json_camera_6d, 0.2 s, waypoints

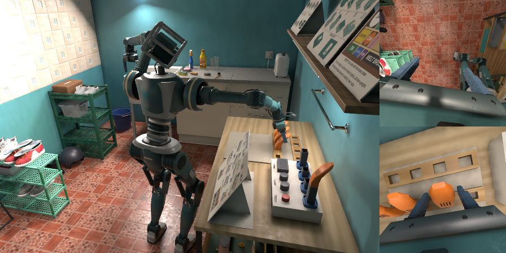R 576 68 1602, 38 87 31, -25 42 -87, 69. L -428 -410 1965, 2 90 43, 87 19 -46, 110. Base. Camera 870, -3 -90 -43
{"right": {"position": [0.576, 0.068, 1.602], "rotation": [0.890, -0.257, -0.377, -0.248, 0.421, -0.872], "gripper": 0.069}, "left": {"position": [-0.428, -0.410, 1.965], "rotation": [0.494, -0.383, 0.781, 0.869, 0.193, -0.456], "gripper": 0.110}, "base": [0.000, 0.000, 0.000]}

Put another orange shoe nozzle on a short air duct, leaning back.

{"right": {"position": [0.576, 0.078, 1.606], "rotation": [0.889, -0.258, -0.378, -0.248, 0.422, -0.872], "gripper": 0.069}, "left": {"position": [-0.428, -0.410, 1.965], "rotation": [0.494, -0.382, 0.781, 0.869, 0.193, -0.456], "gripper": 0.110}, "base": [0.000, 0.000, 0.000]}
